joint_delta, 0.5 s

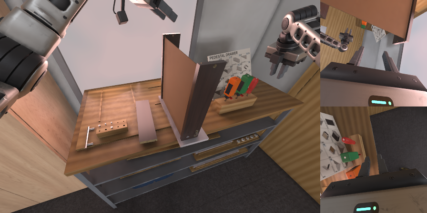R joints 89 45 -62 39 48 -97 64, 558 -558 300, 9 -36 -93, -97 -22 -1, 22. L joints 96 3 -50 49 -92 71 -22, 608 -81 503, 34 -77 -54, 91 40 1, 55. Torso joints 481. Base. Camera 119 -8 542, 75 -8 -66, -10 -99 0

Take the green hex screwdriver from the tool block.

R499504501509501497503500 L499503500506499500504500 B610500500
